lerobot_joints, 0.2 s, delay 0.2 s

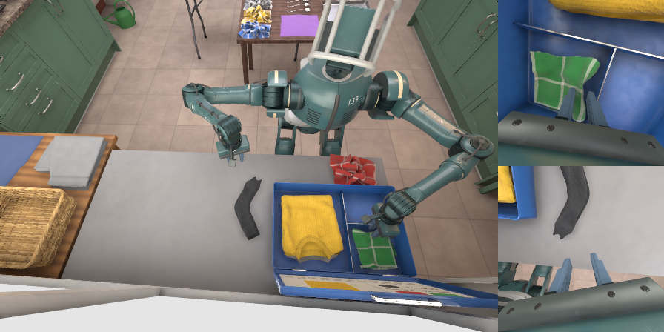R joints 125 88 -100 128 106 -108 23, 301 -361 961, 0 0 -100, 33 -94 0, 36. L joints 95 40 -98 97 -97 78 -31, 522 172 839, 20 -1 -98, -98 -1 -20, 22. Torso joints 280. Base. Camera 718 -246 1725, -46 -7 -89, -6 100 -5
{"right_j1.pos": 124.6, "right_j2.pos": 87.6, "right_j3.pos": -100.4, "right_j4.pos": 127.6, "right_j5.pos": 106.2, "right_j6.pos": -108.1, "right_j7.pos": 22.9, "right_grip.pos": 32, "left_j1.pos": 94.5, "left_j2.pos": 39.8, "left_j3.pos": -98.3, "left_j4.pos": 97.0, "left_j5.pos": -96.8, "left_j6.pos": 77.8, "left_j7.pos": -31.2, "left_grip.pos": 20, "t1.pos": 280.1, "forward.pos": 0.0, "left.pos": 0.0, "turn_left.pos": 0.0}

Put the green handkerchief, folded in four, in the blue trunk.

{"right_j1.pos": 124.5, "right_j2.pos": 87.7, "right_j3.pos": -100.5, "right_j4.pos": 127.7, "right_j5.pos": 106.1, "right_j6.pos": -108.0, "right_j7.pos": 22.9, "right_grip.pos": 32, "left_j1.pos": 99.4, "left_j2.pos": 38.1, "left_j3.pos": -96.6, "left_j4.pos": 89.9, "left_j5.pos": -86.5, "left_j6.pos": 85.4, "left_j7.pos": -37.9, "left_grip.pos": 20, "t1.pos": 280.8, "forward.pos": 0.0, "left.pos": -0.1, "turn_left.pos": 0.0}
